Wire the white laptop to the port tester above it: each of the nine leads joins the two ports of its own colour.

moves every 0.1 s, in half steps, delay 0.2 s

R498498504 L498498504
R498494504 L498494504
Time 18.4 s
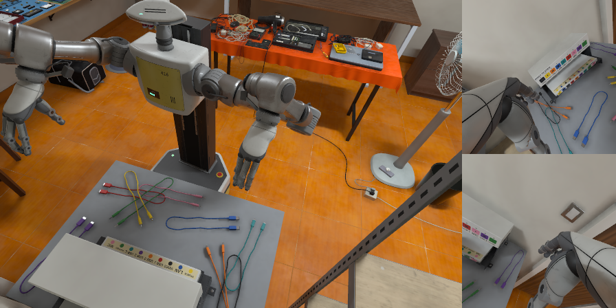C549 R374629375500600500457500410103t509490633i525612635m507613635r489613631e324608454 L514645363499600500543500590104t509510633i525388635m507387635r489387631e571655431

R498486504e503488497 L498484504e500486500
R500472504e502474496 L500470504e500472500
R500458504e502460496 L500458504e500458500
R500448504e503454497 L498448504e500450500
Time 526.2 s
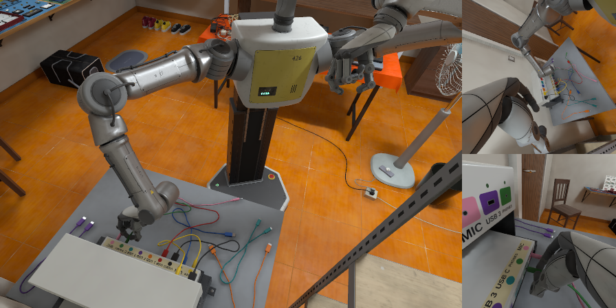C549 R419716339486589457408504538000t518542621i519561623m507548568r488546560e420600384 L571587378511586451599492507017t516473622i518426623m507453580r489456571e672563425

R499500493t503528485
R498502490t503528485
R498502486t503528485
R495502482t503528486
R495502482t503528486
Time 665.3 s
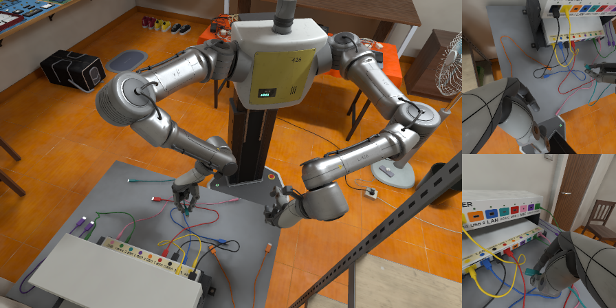C549 R464697356501590457401496491000t517540633i519561635m507549568r489546560e438590371 L535669354476553581529424558017t516472622i518426624m506453580r489456571e627610381

R390512452498544495500t506523491 L555376552443550500500
R404520454498540495500t506523491 L557374553442558498500e563416551
R423530462497532497500t506523491 L555376554441564495500e556422554
R454540477496518498500t506523491 L555378554439566494500e558430562
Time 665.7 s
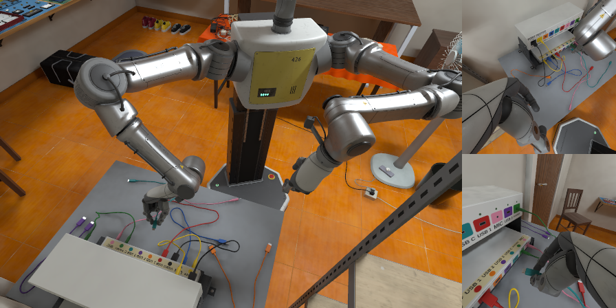C549 R439700346491590458403501524000t517540633i519562635m507549568r489546560e422591384 L548644362497583556551453573017t516472622i518426624m506453580r489456571e645590390

R481546489498506499500t506523491 L556380556439566494500e561444568
R498542495t507523491 L559378558439566494500
R501534498t507523491 L562382557439566494500
R502520501t507523491 L560388552442564493500
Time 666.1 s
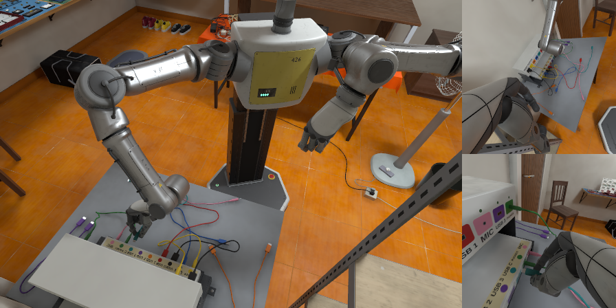C549 R428708340486590459408504538000t517540633i519562635m507549568r489546560e421596384 L559620370516598510580481557017t516472622i518426624m506453580r489456571e658575403

Rt507523491 L555398547448558494500
Rt507523491 L542422537460544495500
R501498503t507523491 L529450524475528497500
Rt507523491 L515474511488514497500
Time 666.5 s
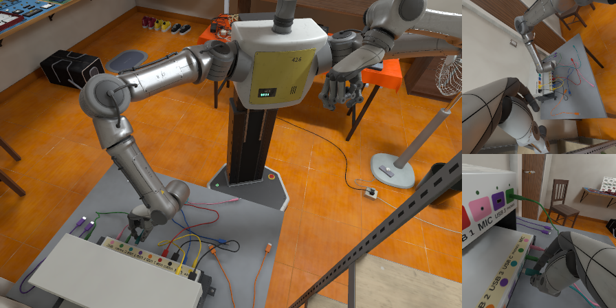C549 R428713339486590459408504538000t517540633i519562635m507549568r489546560e422599381 L571597379513591461598495521017t516472622i518426624m506453580r489456571e673570421

Rt508523491 L505490502498506499500
Rt508523491
Rt508523491
Rt508523491
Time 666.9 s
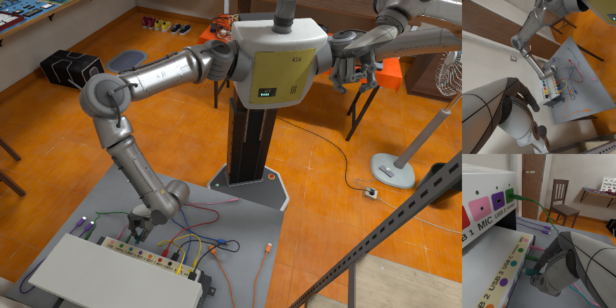C549 R428713339486590459408504538000t517540633i519562635m507549568r489546560e423599381 L575589381509585448600495508017t516472622i518426624m506453580r489456571e677570427

Rt508523491
Rt508523490
Rt508523490
R502496501t508523490 L501500503
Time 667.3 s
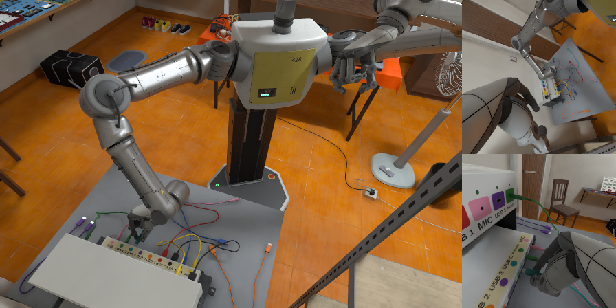C549 R428713339486590459408504538000t517540633i519562635m507549568r489546560e422599381 L575589381508585449600495508017t516472622i518426624m506453580r489456571e677570427

Rt508522491
Rt508522491
Rt509522491
R501500503498504499500t509522491
R501504503494508493500t509522491
